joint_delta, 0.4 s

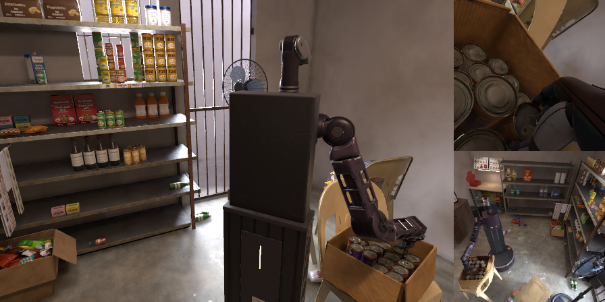R joints -11 21 31 75 49 -48 -44, 336 -433 610, 0 0 -100, 100 -5 0, 32, tips 13 9 105, 13 70 106, 5 37 62, -9 34 55, -18 33 50. Torso joints 642. Base. Camera -818 -234 1348, 84 45 -30, 47 -88 -1

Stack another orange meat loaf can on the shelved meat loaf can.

R495500502518493490513483t502533492i503467492m500500496r500500497l501501497 B500500500
